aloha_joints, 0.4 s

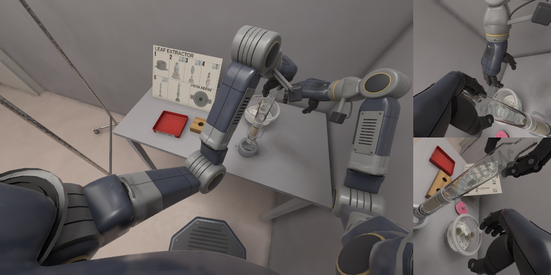R joints 42 50 -31 89 58 -90 -53, 572 -264 292, 33 -7 -94, 52 84 12, 60, tips 15 9 125, 21 85 125, 4 84 126, -12 85 121, -28 87 109. L joints -43 60 7 86 -5 -93 -22, 527 -142 388, 33 -3 -95, -59 77 -23, 33, tips 15 -21 124, 21 -69 126, 4 -69 126, -12 -63 121, -28 -65 109. Torso joints 615. Base. Camera 105 8 705, 56 8 -83, 14 -99 0
[-0.749, 1.040, 0.130, 1.495, -0.079, -1.619, -0.388, 0.34, 0.015, -0.021, 0.124, 0.021, -0.069, 0.126, 0.004, -0.069, 0.126, -0.012, -0.063, 0.121, -0.028, -0.065, 0.109, 0.735, 0.876, -0.543, 1.562, 1.010, -1.564, -0.923, 0.63, 0.015, 0.009, 0.125, 0.021, 0.085, 0.125, 0.004, 0.084, 0.126, -0.012, 0.085, 0.121, -0.028, 0.087, 0.109, 0.615, 0.000, 0.000, 0.000]

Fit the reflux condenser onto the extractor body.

[-0.751, 1.017, 0.130, 1.503, -0.078, -1.604, -0.386, 0.19, 0.016, -0.035, 0.121, 0.021, -0.061, 0.124, 0.004, -0.063, 0.124, -0.012, -0.063, 0.121, -0.028, -0.065, 0.109, 0.735, 0.876, -0.543, 1.562, 1.010, -1.563, -0.923, 0.63, 0.015, 0.009, 0.125, 0.021, 0.085, 0.126, 0.004, 0.084, 0.126, -0.012, 0.085, 0.121, -0.028, 0.087, 0.109, 0.615, 0.000, 0.000, 0.000]
